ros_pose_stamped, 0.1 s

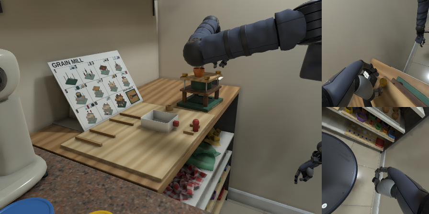R 96 -290 487, -37 0 -93, 93 0 -37, 0, tips 32 78 95, 29 110 121, 5 40 64, -10 37 59, -22 37 54. L 529 -12 1097, 22 -2 -97, 12 99 0, 32, tips 15 -23 125, 24 -70 125, 6 -70 126, -10 -40 66, -21 -39 59. Camera -155 956 1308, 71 -61 -35, -65 -76 -1
right_pose: {position: {x: 0.0962, y: -0.2904, z: 0.4872}, orientation: {x: -0.695, y: -0.693, z: 0.135, w: 0.134}}
right_gripper: {position: 0.0000}
right_thumb: {thumb_x: 0.0325, thumb_y: 0.0784, thumb_z: 0.0948}
right_index: {index_x: 0.0286, index_y: 0.1104, index_z: 0.1212}
right_middle: {middle_x: 0.0053, middle_y: 0.0401, middle_z: 0.0637}
right_ring: {ring_x: -0.0100, ring_y: 0.0372, ring_z: 0.0590}
right_little: {little_x: -0.0222, little_y: 0.0372, little_z: 0.0544}
left_pose: {position: {x: 0.5295, y: -0.0124, z: 1.0973}, orientation: {x: 0.058, y: 0.992, z: -0.005, w: 0.112}}
left_gripper: {position: 0.0316}
left_thumb: {thumb_x: 0.0155, thumb_y: -0.0234, thumb_z: 0.1246}
left_index: {index_x: 0.0239, index_y: -0.0699, index_z: 0.1254}
left_middle: {middle_x: 0.0059, middle_y: -0.0702, middle_z: 0.1256}
left_ring: {ring_x: -0.0099, ring_y: -0.0401, ring_z: 0.0662}
left_little: {little_x: -0.0210, little_y: -0.0391, little_z: 0.0593}

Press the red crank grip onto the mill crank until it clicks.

right_pose: {position: {x: 0.0961, y: -0.2905, z: 0.4871}, orientation: {x: -0.695, y: -0.693, z: 0.135, w: 0.134}}
right_thumb: {thumb_x: 0.0333, thumb_y: 0.0779, thumb_z: 0.0945}
right_index: {index_x: 0.0286, index_y: 0.1102, index_z: 0.1212}
right_middle: {middle_x: 0.0053, middle_y: 0.0398, middle_z: 0.0639}
right_ring: {ring_x: -0.0101, ring_y: 0.0372, ring_z: 0.0589}
right_little: {little_x: -0.0220, little_y: 0.0372, little_z: 0.0542}
left_pose: {position: {x: 0.5299, y: -0.0125, z: 1.0832}, orientation: {x: 0.059, y: 0.992, z: -0.008, w: 0.114}}
left_gripper: {position: 0.0311}
left_thumb: {thumb_x: 0.0154, thumb_y: -0.0231, thumb_z: 0.1246}
left_index: {index_x: 0.0238, index_y: -0.0700, index_z: 0.1254}
left_middle: {middle_x: 0.0059, middle_y: -0.0700, middle_z: 0.1256}
left_ring: {ring_x: -0.0099, ring_y: -0.0400, ring_z: 0.0657}
left_little: {little_x: -0.0217, little_y: -0.0392, little_z: 0.0590}
